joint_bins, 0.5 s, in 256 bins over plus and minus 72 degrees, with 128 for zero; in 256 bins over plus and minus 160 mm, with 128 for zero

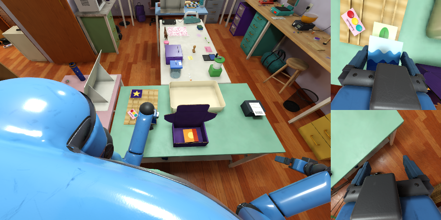R joints 38 11 111 15 -101 -32, 489 -459 174, 42 0 -91, 0 -100 0, 94. L joints 13 -8 122 -9 -94 14, 427 332 111, 29 23 -93, 50 -87 -6, 93. Torso joints 704. Base. Head 28 56. Camera 93 33 838, 49 26 -83, 47 -88 0

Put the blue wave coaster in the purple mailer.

128 128 128 128 128 128 255 90 117 145 119 116 163 228 128 128 128 128 128 128
